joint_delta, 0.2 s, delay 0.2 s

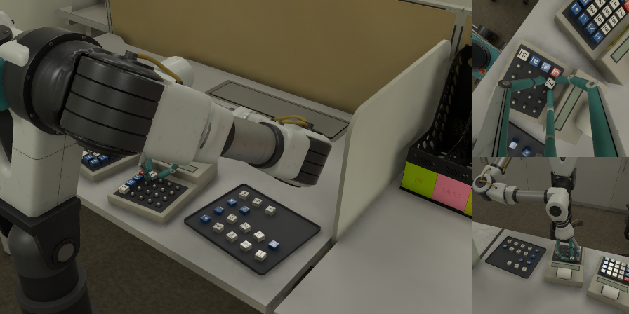R joints 59 16 -87 113 59 -80 87, 414 156 50, -2 27 -96, 99 12 1, 24, tips 0 -19 199, 16 9 199, -16 9 199. Torso joints 378. Camera -344 -670 821, 67 50 -55, 61 -79 1

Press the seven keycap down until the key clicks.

R545420479456532394544496t500503500i498498500m502499500
